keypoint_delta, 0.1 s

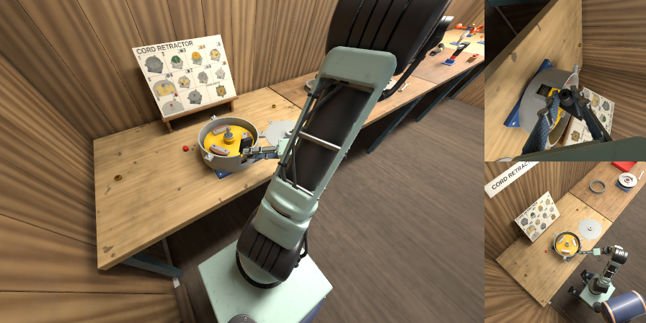R 31 463 423, -87 39 30, -47 -84 -28, 29. Base. Camera 1461, 0 77 64, 100 0 0

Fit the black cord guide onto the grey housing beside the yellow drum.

R500503500494489496506511504
